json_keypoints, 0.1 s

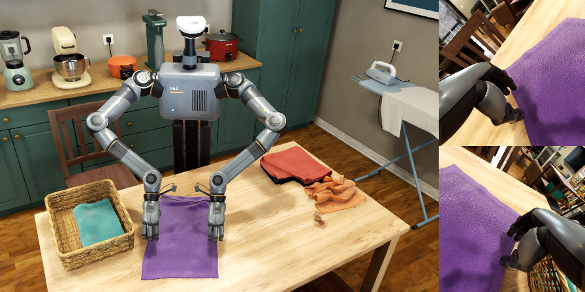R 603 -113 819, 0 -1 -100, 100 0 0, 42, tips 17 17 124, 26 76 125, 6 75 124, -15 76 121. L 602 122 818, 0 0 -100, -100 1 0, 41, tips 17 -18 124, 26 -75 124, 6 -76 125, -15 -76 121. Base. Camera 1690 103 1915, -85 3 -53, 1 100 3
{"right": {"points": [602.4, -112.1, 938.9, 571.6, -113.1, 818.9, 633.5, -113.4, 819.0], "thumb": [16.6, 17.1, 123.6], "index": [26.2, 75.8, 124.6], "middle": [5.6, 75.3, 124.1], "ring": [-15.2, 76.4, 120.8]}, "left": {"points": [601.3, 122.4, 937.9, 571.3, 122.4, 817.8, 632.2, 122.1, 818.0], "thumb": [17.1, -18.3, 124.0], "index": [26.1, -75.5, 124.5], "middle": [5.6, -75.9, 125.0], "ring": [-15.2, -76.4, 121.2]}, "base": [0.0, 0.0, 0.000]}

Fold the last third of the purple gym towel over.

{"right": {"points": [610.8, -111.1, 933.7, 580.8, -111.9, 813.5, 642.5, -112.3, 813.9], "thumb": [17.1, 17.9, 123.0], "index": [26.0, 75.4, 124.6], "middle": [5.6, 75.2, 124.0], "ring": [-15.4, 76.5, 120.8]}, "left": {"points": [609.7, 121.7, 932.0, 580.2, 121.7, 811.7, 641.3, 121.4, 812.2], "thumb": [17.2, -18.0, 124.0], "index": [26.0, -75.7, 124.9], "middle": [5.6, -75.8, 125.0], "ring": [-15.4, -76.2, 121.2]}}
